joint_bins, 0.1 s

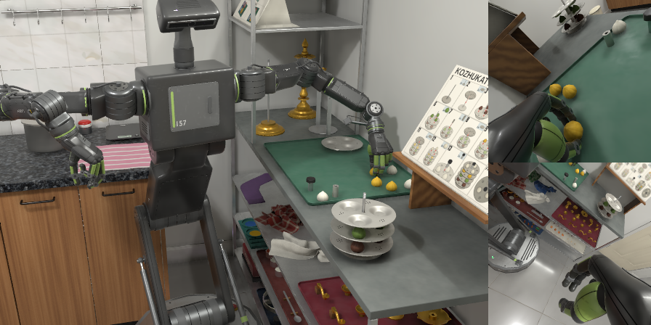R joints 74 100 -61 122 118 -85 -50, 277 -378 224, -7 -22 -97, 26 94 -23, 18, tips 15 31 124, 23 63 126, 6 63 125, -10 40 66, -21 39 60. L joints 92 118 -121 74 143 -52 -89, 172 659 22, 2 -1 -100, -95 31 -3, 28, tips 15 -25 124, 24 -67 125, 6 -68 125, -10 -41 64, -21 -39 58. Torso joints 458. Base. Camera 1650 -538 800, -84 38 -37, 42 91 -1

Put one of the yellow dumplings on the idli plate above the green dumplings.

128 128 128 128 128 128 128 46 128 128 128 128 128 128 128 128 128 128 128 128 128 128 128 125 129 132 130 127 127 130 30 128 128 128 128 128 128 128 128 128 128 128 127 128 127 127 128 128 128 128
